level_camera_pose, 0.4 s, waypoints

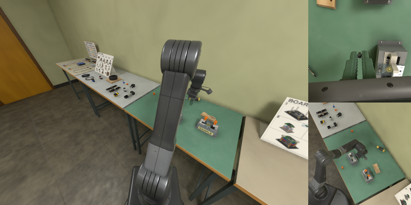R 279 473 606, 5 99 9, -55 10 -83, 8. Base. Camera 618, 0 61 79, 100 0 0
R570618401505599509445510417008 B500500500

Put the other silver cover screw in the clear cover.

R551616398503599511525510404000
